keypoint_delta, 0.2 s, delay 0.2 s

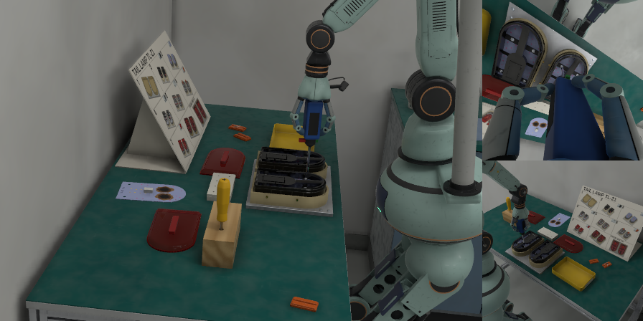R 229 670 1748, 0 100 -4, -10 -4 -99, 36, tips 0 -21 143, 29 8 145, -21 16 145. Base. Camera 871, 3 40 91, 100 -6 0

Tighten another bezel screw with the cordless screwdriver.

R501502501495501483498501513t499525486i458483473m538478470 B500500500
